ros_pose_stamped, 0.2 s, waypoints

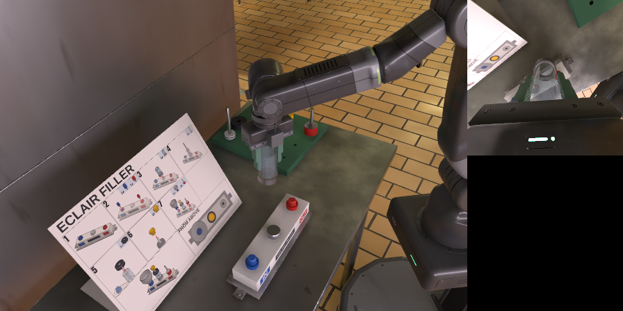R 529 -103 1033, 0 0 -100, -93 -38 0, 46. Camera 625 575 1668, -2 -74 -67, -99 8 -7
pose: {position: {x: 0.5288, y: -0.1026, z: 1.0334}, orientation: {x: 0.830, y: -0.558, z: 0.001, w: 0.001}}
gripper: {position: 0.0455}

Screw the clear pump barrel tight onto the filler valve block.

pose: {position: {x: 0.5313, y: -0.0504, z: 1.0217}, orientation: {x: 0.873, y: -0.488, z: 0.000, w: 0.001}}
gripper: {position: 0.0395}
